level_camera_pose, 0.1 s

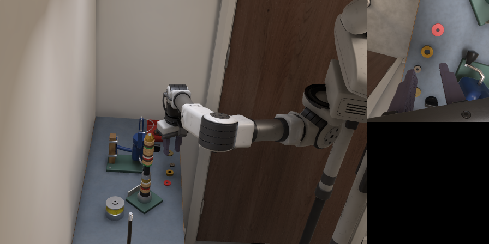R 72 1078 1401, 1 100 -1, -86 0 -52, 34. Camera 1189, 6 56 82, 99 -10 0
R518770600501600499414500448034

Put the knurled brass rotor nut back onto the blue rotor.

R518783600501600500415500447034
